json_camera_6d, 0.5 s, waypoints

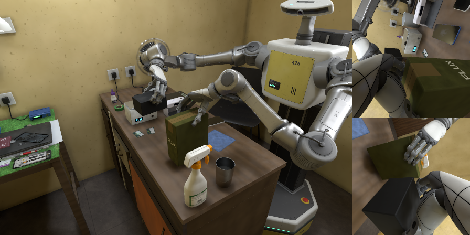R -114 -87 953, -48 87 7, 58 38 -72, 86, tips 9 -8 133, 25 94 135, 7 94 136, -11 94 132. L 46 3 861, -54 84 10, 50 41 -76, 78, tips 9 8 132, 25 -87 136, 7 -87 136, -10 -87 132. Camera 632, -3 -87 -50
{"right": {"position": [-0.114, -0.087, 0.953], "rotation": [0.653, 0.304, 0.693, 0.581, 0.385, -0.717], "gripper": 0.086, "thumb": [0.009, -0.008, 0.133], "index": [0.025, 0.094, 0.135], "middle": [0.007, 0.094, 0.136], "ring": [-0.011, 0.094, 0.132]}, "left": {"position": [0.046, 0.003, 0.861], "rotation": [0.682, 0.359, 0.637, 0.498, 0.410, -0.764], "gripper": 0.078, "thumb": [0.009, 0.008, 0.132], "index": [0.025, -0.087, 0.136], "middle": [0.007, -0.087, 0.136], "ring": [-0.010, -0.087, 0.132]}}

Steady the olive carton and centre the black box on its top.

{"right": {"position": [-0.118, -0.145, 0.928], "rotation": [0.666, 0.311, 0.678, 0.561, 0.391, -0.730], "gripper": 0.071, "thumb": [0.004, 0.003, 0.134], "index": [0.024, 0.082, 0.135], "middle": [0.007, 0.088, 0.135], "ring": [-0.011, 0.090, 0.131]}, "left": {"position": [0.001, 0.005, 0.893], "rotation": [0.679, 0.364, 0.638, 0.497, 0.412, -0.764], "gripper": 0.063, "thumb": [0.002, 0.000, 0.132], "index": [0.024, -0.073, 0.134], "middle": [0.007, -0.080, 0.134], "ring": [-0.010, -0.083, 0.132]}}
